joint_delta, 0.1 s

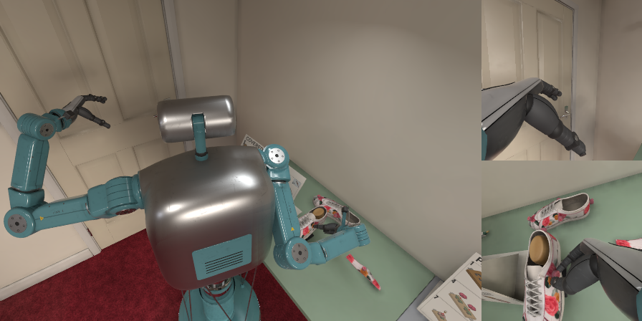R joints -55 -12 80 104 95 -80 28, -42 -455 108, 70 54 -47, 8 -71 -70, 5, tips 15 32 124, 16 60 125, 7 44 68. L joints 34 68 24 126 99 -68 52, 396 275 563, 28 -76 -59, -91 -2 -41, 96, tips 15 12 123, 21 -106 124, 4 -106 125. Torso joints 350. Base. Camera -525 97 1038, 71 -27 -65, -34 -94 2

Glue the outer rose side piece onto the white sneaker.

R501499500502499500501504t500497500i500503500m500500500 L500500500500500500499500 B500500500
